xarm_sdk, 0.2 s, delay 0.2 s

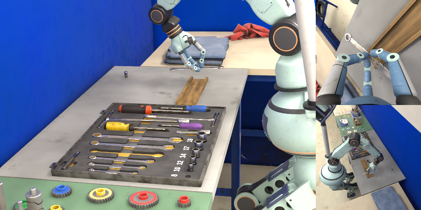R 300 -203 867, -54 -7 -84, 83 10 -54, 9, tips 0 -9 143, 14 5 145, -13 4 145. Base. Camera -21 1704 1423, 23 -91 -34, -97 -23 -5
arm.set_servo_cartesian([299.6, -203.1, 867.1, -147.2, 0.1, 97.1])
arm.set_gripper_position(51)
arm.move_thumb(0.0, -9.0, 142.8)
arm.move_index(13.9, 4.8, 145.4)
arm.move_middle(-12.6, 3.6, 145.3)
base.move(0.0, 0.0, 0.0)

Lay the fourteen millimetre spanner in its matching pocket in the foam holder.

arm.set_servo_cartesian([318.4, -85.3, 876.7, -146.5, -0.4, 126.7])
arm.set_gripper_position(0)
arm.move_thumb(0.0, -8.8, 142.7)
arm.move_index(4.0, 2.0, 140.7)
arm.move_middle(-3.3, 1.7, 141.2)
base.move(-0.1, 0.2, 0.0)
